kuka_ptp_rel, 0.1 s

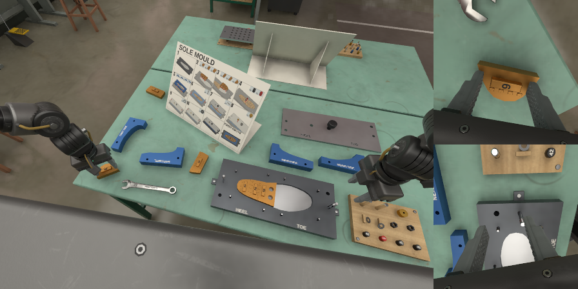R joints 95 59 -120 128 -68 -13 60, 370 -373 947, 0 0 -100, -100 -10 0, 48. L joints 76 68 -119 105 -50 -15 157, 360 480 830, 0 0 -100, -57 82 0, 58. Torso joints 836. Base. Head 9 59. Camera 118 10 1517, 52 8 -85, 15 -99 0

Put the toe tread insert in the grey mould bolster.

R: PTP_REL {A1 -0.01, A2 0.04, A3 0.00, A4 -0.04, A5 0.03, A6 0.01, A7 -0.08}
L: PTP_REL {A1 0.02, A2 -0.24, A3 -0.01, A4 0.06, A5 -0.25, A6 -0.27, A7 0.33}
L: GRIP(18.4)
